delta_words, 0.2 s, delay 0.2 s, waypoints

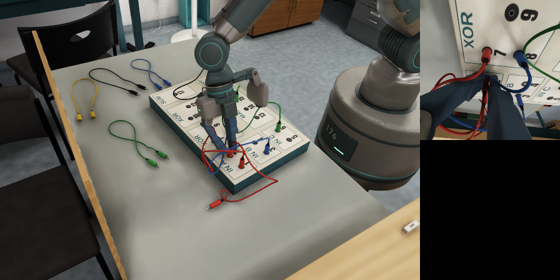R 68 579 570, 21 93 -29, 90 -7 43, 12. Base. Camera 1402, 2 70 72, 100 -3 0

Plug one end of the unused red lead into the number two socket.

R up 15 away 5 tipaway 0 open 7 B500500500
